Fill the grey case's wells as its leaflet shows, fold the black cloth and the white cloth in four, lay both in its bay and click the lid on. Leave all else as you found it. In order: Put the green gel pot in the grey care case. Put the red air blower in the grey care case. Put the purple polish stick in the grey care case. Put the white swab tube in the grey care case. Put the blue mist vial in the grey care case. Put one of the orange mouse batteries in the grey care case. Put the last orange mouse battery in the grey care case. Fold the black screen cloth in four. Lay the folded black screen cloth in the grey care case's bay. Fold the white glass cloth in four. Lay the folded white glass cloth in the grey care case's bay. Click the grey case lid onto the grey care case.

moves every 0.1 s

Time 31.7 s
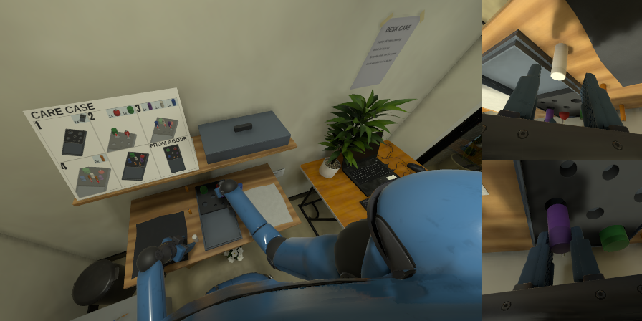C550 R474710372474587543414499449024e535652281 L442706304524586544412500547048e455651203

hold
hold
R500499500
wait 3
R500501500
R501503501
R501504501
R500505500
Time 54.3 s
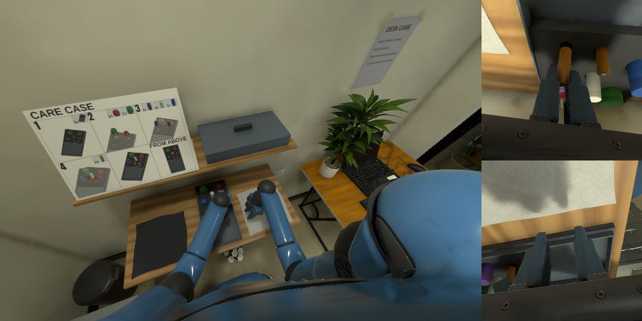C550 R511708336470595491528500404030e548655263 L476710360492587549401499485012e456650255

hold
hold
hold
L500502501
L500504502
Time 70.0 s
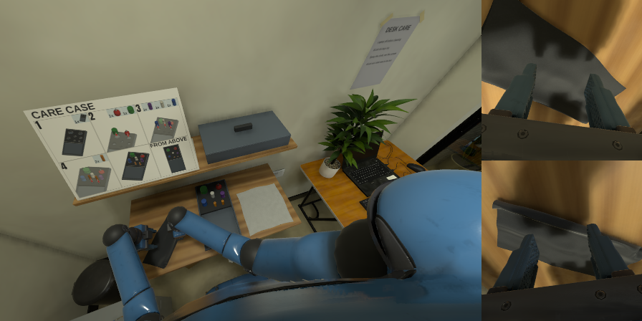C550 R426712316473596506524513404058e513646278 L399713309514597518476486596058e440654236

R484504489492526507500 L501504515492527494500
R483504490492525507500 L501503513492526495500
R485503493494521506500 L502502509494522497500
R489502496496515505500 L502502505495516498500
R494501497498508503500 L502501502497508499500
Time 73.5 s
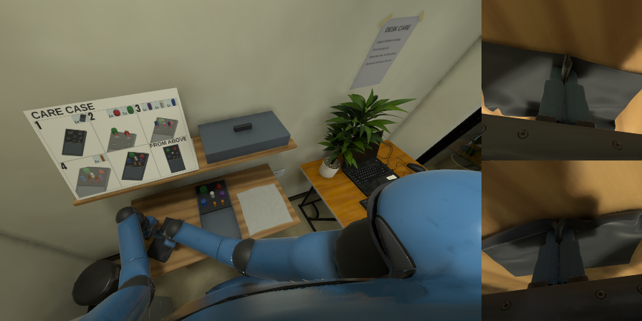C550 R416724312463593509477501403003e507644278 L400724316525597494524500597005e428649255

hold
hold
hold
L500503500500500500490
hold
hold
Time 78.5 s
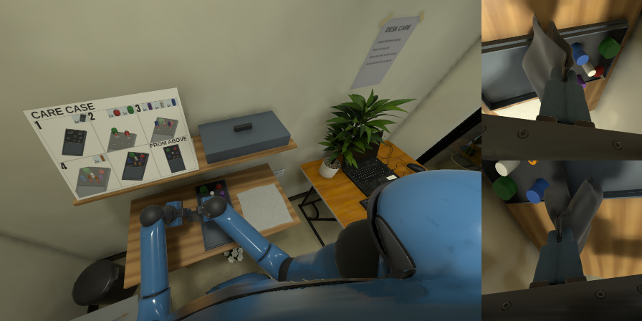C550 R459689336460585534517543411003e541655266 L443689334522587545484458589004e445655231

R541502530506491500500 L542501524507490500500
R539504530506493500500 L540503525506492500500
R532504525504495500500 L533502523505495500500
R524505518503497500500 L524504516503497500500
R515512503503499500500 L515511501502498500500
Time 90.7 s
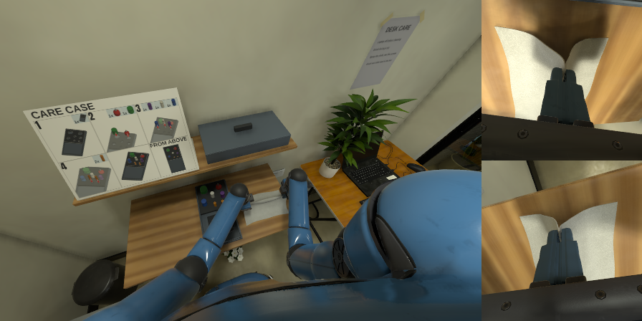C550 R562706362497599515521516403003e551654276 L510706351516596523480480596003e465644266

R507461490510518501500 L503462523512516511500
R507471489509521501500 L504472528511519511500
R506481489508522501500 L505482530510519510500
R504488489507523500500 L507488530510519509500
R502492488507523499500 L509492529511519507500
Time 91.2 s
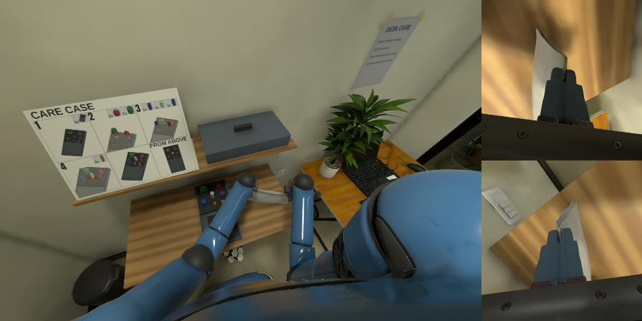C550 R565693355506595531481531407003e549655261 L513694366509592539519460590003e470639272

R500495488507523498500 L511495529511519506500
R498497488506523497500 L512496528511518505500
R496498490506523497500 L514497528512518503500
R495499491506522497500 L514498526512517502500
R495499493505518497500 L513498521510514501500
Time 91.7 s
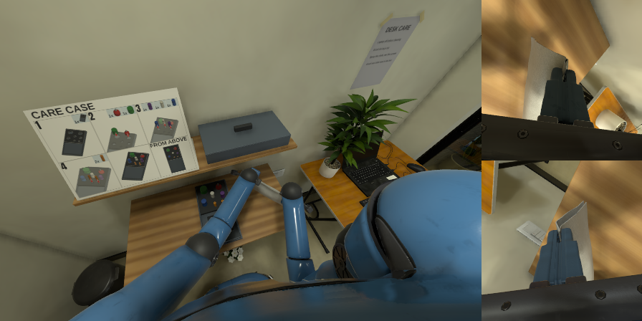C550 R563692350526590535447543427003e548655251 L521692381518583553550446568003e473633279

R495501494503513498500 L509500514507511501500
R491510490501507499500 L498510501502506500500
R486520484 L488520488498503500500
R482527479 L482527479495502500500
R479531476500500500500 L479531476494502500500
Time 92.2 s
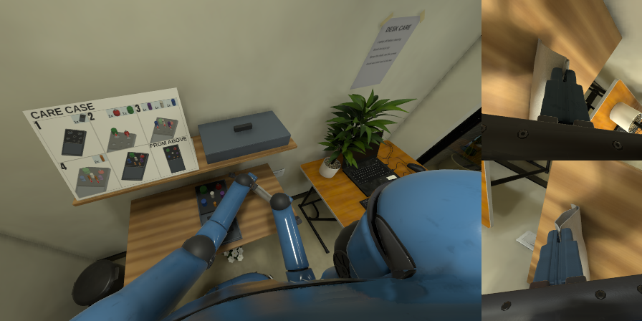C550 R556702342531589534441546433003e551654244 L517702377523584549557447563003e471635278

R479532475 L478533475494502501500
R479532475 L478532476494502501500
R479532475 L478532476494502501500
R479530476 L478530476494501501500
R482524480 L482524479494501501500
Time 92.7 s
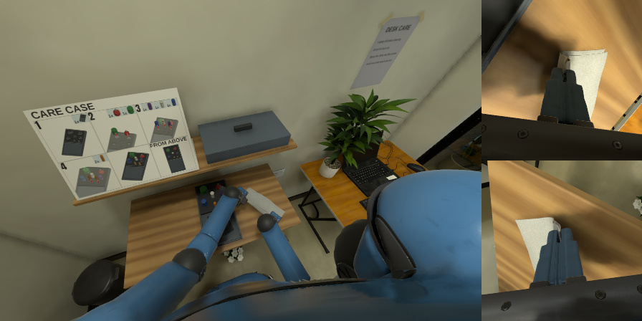C550 R544719329531589534441546434003e559652237 L505719364523589539560456567003e464642271

R487517484500500501511 L487516485496501500511
R493508492 L493508492498501500500
R498502498
hold
R499498500 L500498500
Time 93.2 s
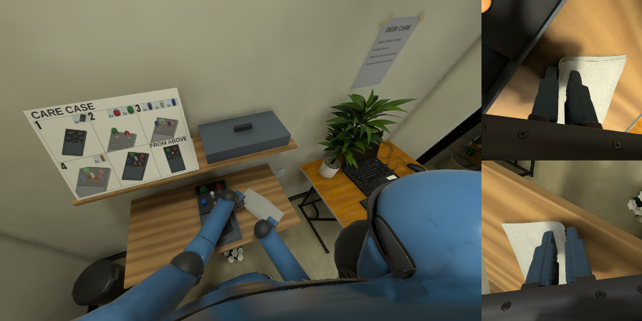C550 R542722326530589534441546434014e561651237 L502722361523590536561458567014e462643269

R497485498500499500500 L497486496499499500500
R496474498499496501540 L494475490498496500540
R500477509497486504540 L495478485495488500540
R505486523496477506530 L499487483492481499530
R506493531496473507500 L503493484491478498500
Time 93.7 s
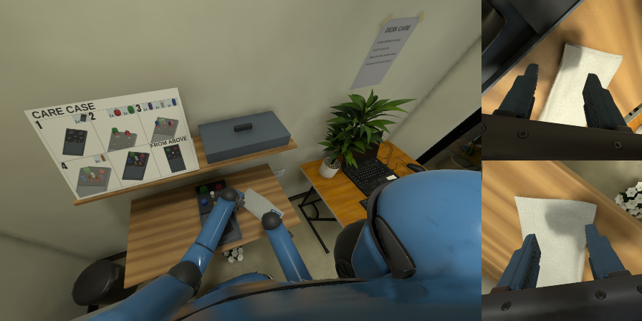C550 R542712332515592536457539419054e558651235 L500713355517593532544464582054e461647263

R505496532495472507500 L506497485490477497500
R503498531494472506500 L509498487490476495500
R500498529493472505500 L511498488491476494500
R496499526493472505500 L513499489492476494500
R494499524493473504500 L516499490493475493500
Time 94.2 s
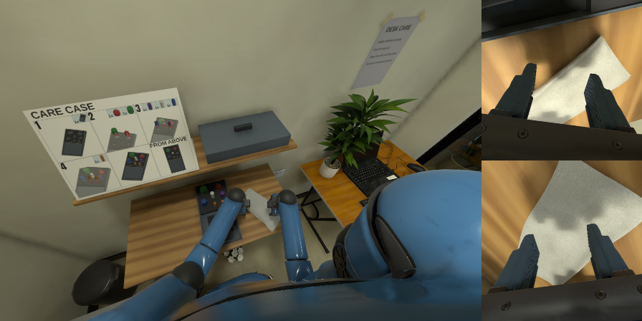C550 R542712348487596524502525403058e549655251 L506712347514596523498477597058e463646262

R493500521492473503500 L517500492493475492500
R493502519491472502500 L518502494494475491500
R491503517491472502500 L519503496495475491500
R490503514490473501500 L519504499496474490500
R490503511490473500500 L519504501497474489500
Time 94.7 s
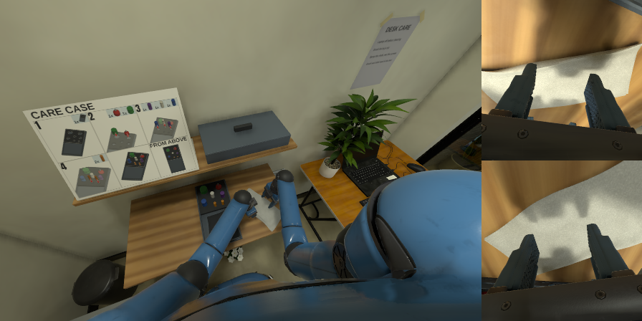C550 R537713357478597497551509414058e549654277 L516714345521595522449492586058e466645263

R491503509491474499500 L519503502498475490500
R493503505493479499500 L515502503500479492500
R495502502495484499500 L511502503501484493500
R498501501498491499500 L505501501500492496500
L501500500500498499500
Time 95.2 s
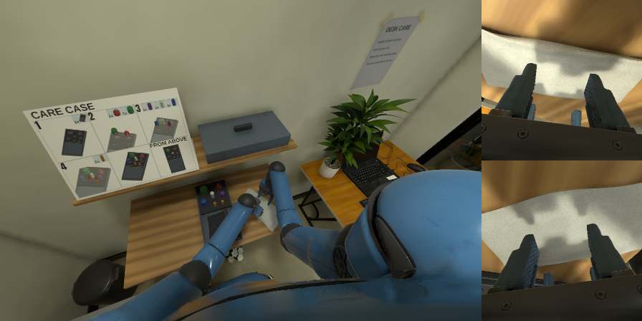C550 R535715360483597481575500434058e547650291 L523715346525593527426500567058e468645263

hold
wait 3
L500500501
hold
hold
hold
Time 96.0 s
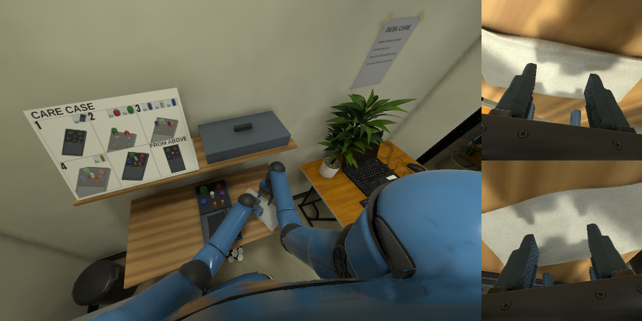C550 R535715360483597481575500433058e547650291 L523715346525593528426500567058e468645263

R501510501 L501509500500499500500
R501519502500499500500 L503518501500498500500
R501520502500498500500 L503519501
R501517501 L502515501500499499500
R501512500 L500511500
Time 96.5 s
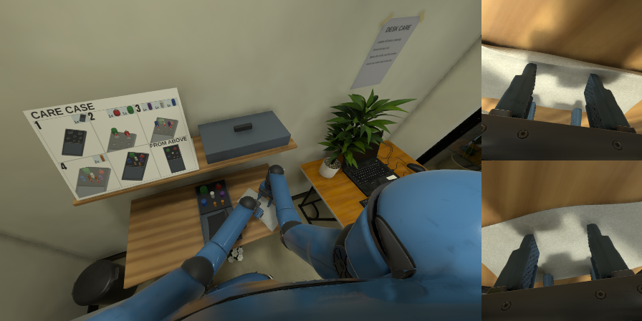C550 R535723360483597480576500435058e547649294 L524723347524593528424500565058e470643265

R500507500 L499506500
L499503499
hold
hold
R500502500500500500490 L499503500500500501490
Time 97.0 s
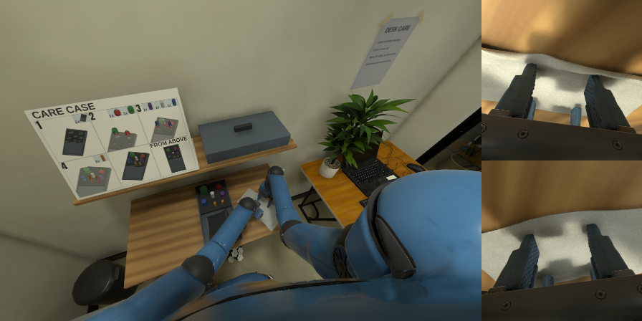C550 R535724361483597481576500435058e548649295 L524724347525593529424500565058e470643267

R500502500500500500490 L499503499500500501490
R500502500500500500490 L499503499499500500490
hold
L499503499500500501490
R500502500500500500490 L500503499500500501490
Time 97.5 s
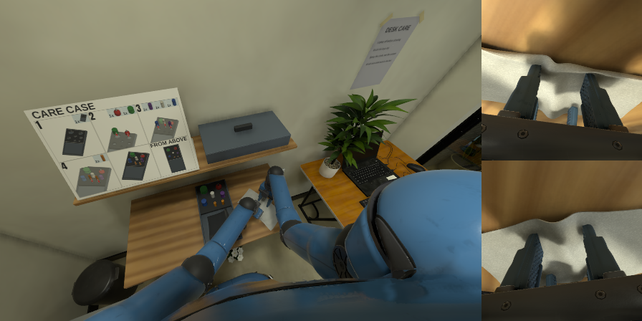C550 R535724361483597481576500435048e548649295 L524724348525592529424500565048e470643267

R500502500500500500490 L500503499499500500490
R500502500500500500490 L499503499499500500490
R500502500500500500490 L499503499499500500490
R500502499500500500490 L499503499499500500490
R500502499499500500490 L499503499500500501490
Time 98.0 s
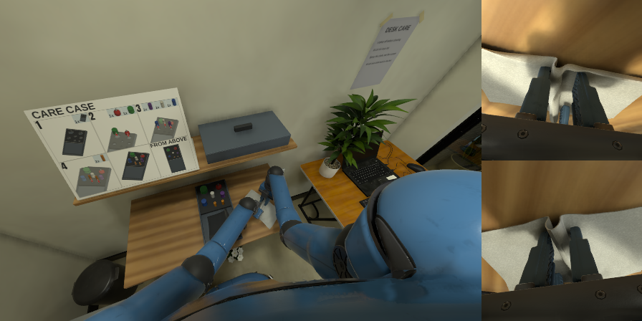C550 R535724361483597481576500435019e548649294 L524724347525593529424500565028e470643267

R500502500499500500490 L499503499500500501490
R500502500500500500490 L500503499499500500490
R500502500500500500494 L499503499499500500490
R500502500500500500494 L499503499500500501495
R500502500 L499503499500500501495
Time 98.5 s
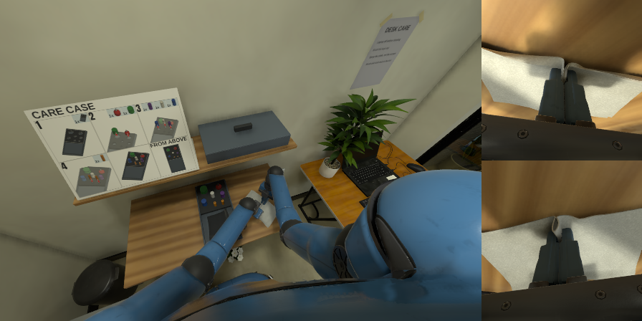C550 R535724361483597481576500435004e547649295 L524724348524592529424499565004e470643267

L499503499499500500500
hold
hold
hold
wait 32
R500483500502500502500 L499484499501500503500
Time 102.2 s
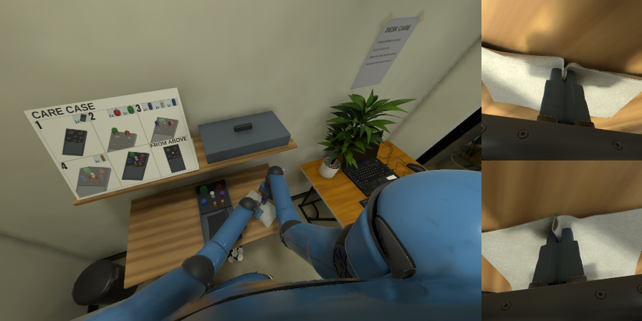C550 R535724360483597481576500435004e547649294 L524723347524593529424499565004e470643266

R499464500504500505500 L498465499503500505500
R494452498506502507500 L494453497505502507500
R488448494507504508500 L486449495507504509500
R480450491508506510500 L477451494508506510500
R473455489508508511500 L468456493509508511500
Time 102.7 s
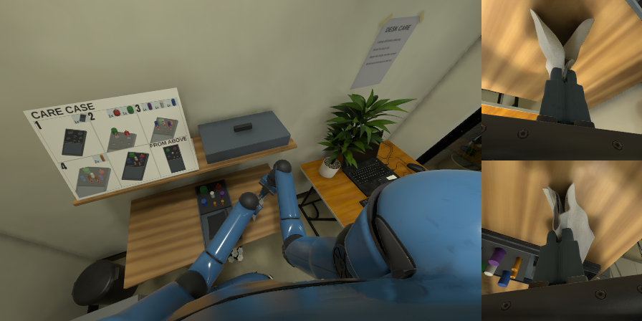C550 R528698358468595496569521431004e548652283 L516697345513591540431480569004e465648257

R464465489508511510500 L459466494509511510500
R457474488507513509500 L452476495507513509500
R454483488507515508500 L447485496506515508500
R452489488506516507500 L445490496506516507500
R451493488506516506500 L446494497506515506500
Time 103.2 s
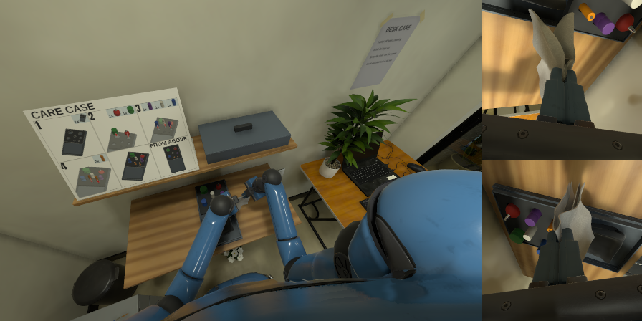C550 R504687352457588519545539420004e547655267 L489687343512587549456461581004e453653243

R450495489506515506500 L446496498506514505500
R449497492506512505500 L446499500506512504500
R451500496506510504500 L448502502505510504500
R458502499504507503500 L456503504504506503500
R468504500503504502500 L467505502503503502500
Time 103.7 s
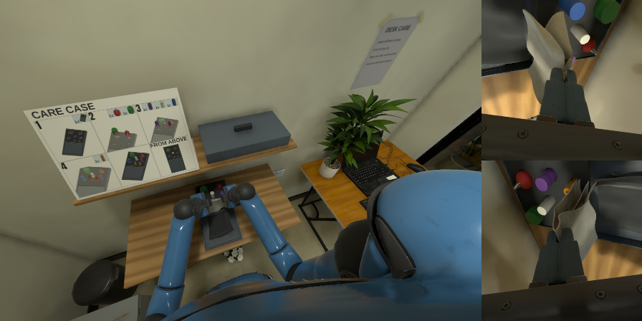C550 R479687349457583535527549417004e547655263 L462687344517582554473451583004e447655234

R485511493503502502500 L485513494502502502500
R500520484 L500521484502500502500
R508527477502500501500 L507527477503499501500
R509531473503500501500 L509530473503500501500
R509532472503500501500 L509532472502500501500
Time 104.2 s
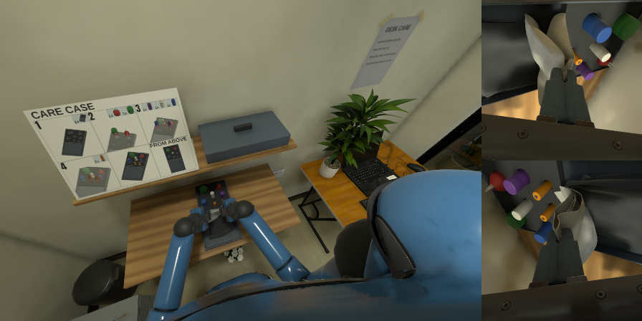C550 R479701339456581539525553419004e553655255 L462701333516580557475447581004e445655222

R509532472502500501500 L508532473502500501500
R509531471502500501500 L508530472503500501500
R509526472503500501500 L509527471503500501500
R508520475 L507521475
R506514481502500501500 L505513482502500500500
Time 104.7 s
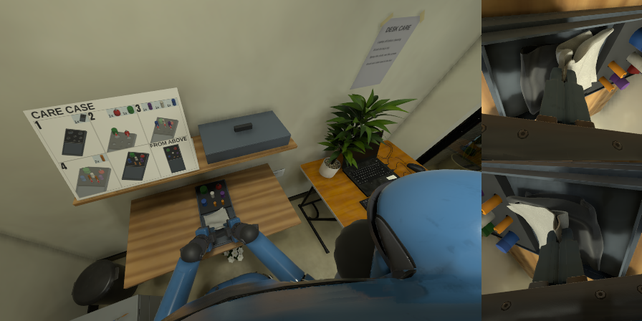C550 R483715324454578543524557421004e565652244 L467715319515578561476443579004e442653208

R504507490 L503507490
hold
R500500501
hold
hold
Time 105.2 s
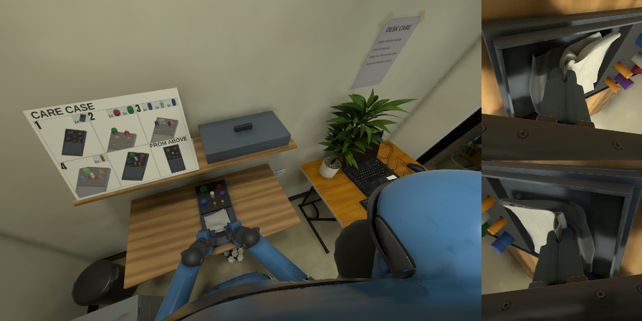C550 R484716322454578543524558422004e567652243 L467716317515578561476443578004e441652205

hold
R501499499500500500512 L500500499500500500512
hold
R500500500
hold
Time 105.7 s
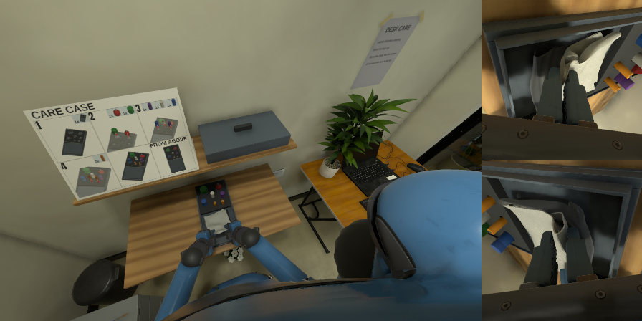C550 R484716322454578543524558422016e567652243 L467716317515578561476443578014e441652205

hold
L500499500
hold
hold
hold
hold
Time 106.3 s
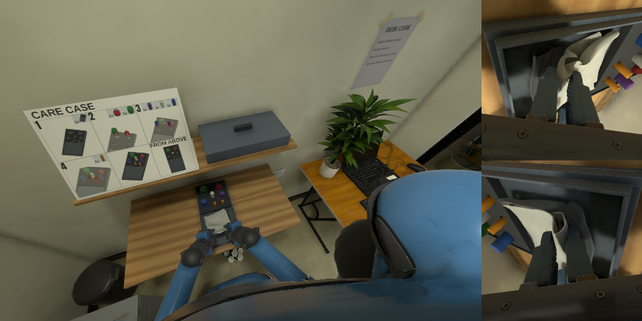C550 R484716322454578543524558422016e567652243 L467716317515578561476443578016e441652205

R502497499 L500497498
R507487495 L499483491
R515478493498501501534 L499468488499500499534
R527481501493503504500 L506459499498501496500
R535490512489505507500 L515456514498503493500
